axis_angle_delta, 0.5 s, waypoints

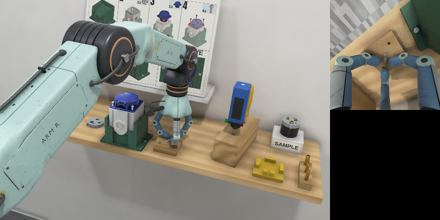R 624 -114 27, -1 1 -100, 91 42 0, 19, tips 0 -18 132, 15 9 133, -15 9 132. Base. Camera -260 -350 591, 85 26 -46, 32 -95 6

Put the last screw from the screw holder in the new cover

position: 0.0 0.0 -0.3; rotation: -0.34 -0.89 0.31 0.1; gripper: 1.2; thumb: 0.0 0.4 0.0; index: -0.4 -0.2 0.0; middle: 0.4 -0.2 0.0
